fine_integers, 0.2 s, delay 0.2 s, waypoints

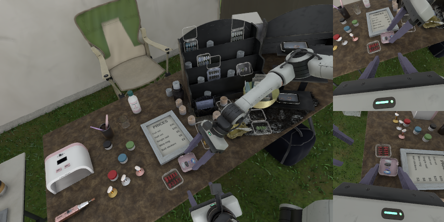R 571 -71 45, 46 47 -75, 72 -69 2, 69. L 485 48 78, 50 -50 -71, -71 -71 0, 70. Camera 374 279 751, 43 -56 -71, -87 -46 -17
57116,-7069,4492,-24924,-10764,-9499,6927,48541,4828,7833,24524,-10173,10167,6992

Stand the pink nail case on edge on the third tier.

57266,-12655,11389,-25006,-13141,-8471,6453,48531,4870,7856,24533,-10162,10179,6992
